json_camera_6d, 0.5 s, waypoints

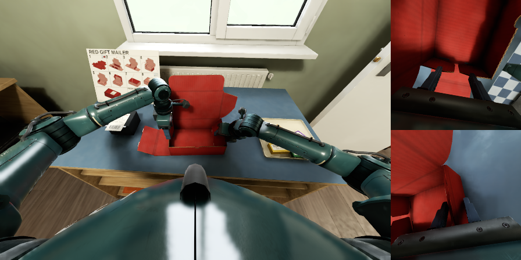R 119 22 620, -29 18 94, 95 20 26, 37. L -117 2 589, 0 64 76, 1 76 -64, 64. Base. Head 0 50. Camera 534, 0 -65 -76
{"right": {"position": [0.119, 0.022, 0.620], "rotation": [0.142, -0.964, 0.225, 0.946, 0.199, 0.257], "gripper": 0.037}, "left": {"position": [-0.117, 0.002, 0.589], "rotation": [1.000, -0.011, 0.006, 0.012, 0.765, -0.644], "gripper": 0.064}, "base": [0.000, 0.000, 0.000], "head": [-0.001, 0.871]}

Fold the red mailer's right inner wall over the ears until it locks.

{"right": {"position": [0.127, 0.027, 0.629], "rotation": [0.022, -0.984, 0.177, 0.998, 0.033, 0.057], "gripper": 0.000}, "left": {"position": [-0.118, 0.010, 0.595], "rotation": [1.000, -0.009, 0.010, 0.013, 0.759, -0.651], "gripper": 0.065}, "base": [0.000, 0.000, 0.000], "head": [-0.003, 0.871]}
